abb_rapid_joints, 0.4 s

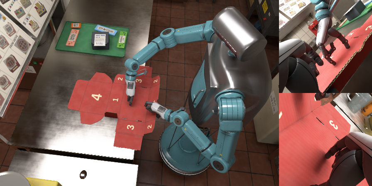R joints 62 17 -78 65 91 -53 -54, 488 -9 867, 0 1 -100, 2 100 1, 44, tips 15 8 124, 15 89 125, 6 44 73. L joints -11 27 -34 128 -13 -39 28, 363 84 905, 42 -21 -88, -80 38 -47, 35, tips 16 -11 110, 15 -80 110, 6 -44 74. Torso joints 381. Base. Camera 407 751 2115, 2 -54 -84, -99 -11 4
T_ROB_R: MoveAbsJ [62.3,16.6,-78.4,64.9,91.3,-52.7,-53.8], vmax, fine, tool0;
T_ROB_R: g_MoveTo 43.5;
T_ROB_R: Set_thumb [15.4,7.6,123.8];
T_ROB_R: Set_index [14.6,88.6,125.3];
T_ROB_R: Set_middle [6.0,43.7,73.4];
T_ROB_L: MoveAbsJ [-11.1,26.8,-33.8,128.3,-12.8,-38.7,27.9], vmax, fine, tool0;
T_ROB_L: g_MoveTo 35.5;
T_ROB_L: Set_thumb [16.2,-11.5,109.7];
T_ROB_L: Set_index [15.2,-80.2,110.2];
T_ROB_L: Set_middle [6.0,-43.7,73.9];
Set_torso [381.1];
Set_base [0.0,0.0,0.0];

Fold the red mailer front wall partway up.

T_ROB_R: MoveAbsJ [61.6,16.3,-78.7,63.8,91.2,-52.5,-54.7], vmax, fine, tool0;
T_ROB_R: g_MoveTo 48.3;
T_ROB_R: Set_thumb [15.7,3.9,123.9];
T_ROB_R: Set_index [15.3,90.3,125.3];
T_ROB_R: Set_middle [6.0,43.7,73.5];
T_ROB_L: MoveAbsJ [4.3,17.2,-33.6,122.8,-8.2,-62.1,26.9], vmax, fine, tool0;
T_ROB_L: g_MoveTo 32.3;
T_ROB_L: Set_thumb [15.0,-14.9,108.5];
T_ROB_L: Set_index [14.9,-80.3,110.2];
T_ROB_L: Set_middle [6.0,-43.6,74.4];
Set_base [0.1,-0.1,0.0];
